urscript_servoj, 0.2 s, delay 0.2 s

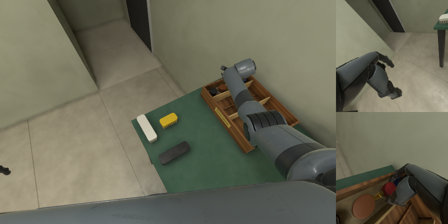R joints 37 18 2 36 -10 -45 44, 694 -441 66, 0 -2 -100, 80 -60 1, 21, tips 16 20 124, 26 72 125, 6 45 64, -14 42 56. L joints -52 20 40 137 59 -64 -20, 232 508 208, 0 1 -100, -100 -8 0, 46, tips 16 -4 123, 27 -88 125, 6 -44 75, -13 -40 66. Torso joints 804. Base. Head -6 58. Camera 118 -7 744, 52 -5 -85, -10 -100 0
servoj([0.6495, 0.3079, 0.0368, 0.6369, -0.1716, -0.7819, 0.7689]) # right
rq_move(199) # right
set_thumb([0.016, 0.020, 0.124]) # right
set_index([0.026, 0.072, 0.125]) # right
set_middle([0.006, 0.045, 0.064]) # right
set_ring([-0.014, 0.042, 0.056]) # right
servoj([-0.9126, 0.3527, 0.6959, 2.3879, 1.0346, -1.1134, -0.3411]) # left
rq_move(134) # left
set_thumb([0.016, -0.004, 0.123]) # left
set_index([0.027, -0.088, 0.125]) # left
set_middle([0.006, -0.044, 0.075]) # left
set_ring([-0.013, -0.040, 0.066]) # left
set_torso([0.804])
set_base([0.000, 0.000, 0.0000])
set_head([-0.0994, 1.0177])

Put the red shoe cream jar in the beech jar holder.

servoj([0.6521, 0.3080, 0.0362, 0.6335, -0.1709, -0.7815, 0.7684]) # right
rq_move(183) # right
set_thumb([0.016, 0.016, 0.124]) # right
set_index([0.026, 0.077, 0.125]) # right
set_ring([-0.013, 0.042, 0.056]) # right
set_middle([0.006, -0.044, 0.074]) # left
set_base([0.000, 0.000, 0.0002])
set_head([-0.0965, 1.0176])
